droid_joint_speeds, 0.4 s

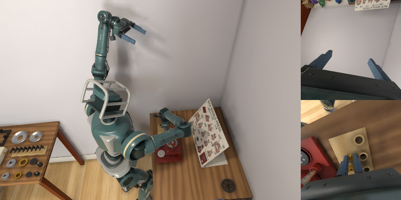R joints 84 19 -113 94 -98 66 -54, 424 -51 818, 1 0 -100, 74 67 1, 16. L joints 165 -12 128 22 113 105 156, 346 19 1670, 33 -86 -39, 91 40 -10, 110. Torso joints 414. Base. Camera -203 -772 2212, 39 55 -73, 74 -66 -10

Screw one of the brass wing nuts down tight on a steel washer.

[0.40, 0.26, 0.14, 0.42, 0.29, 0.25, -0.41, 1.00, 0.02, -0.03, 0.00, 0.07, 0.00, 0.01, -0.04, 0.00, 0.003, 0.000, 0.000, 0.000]
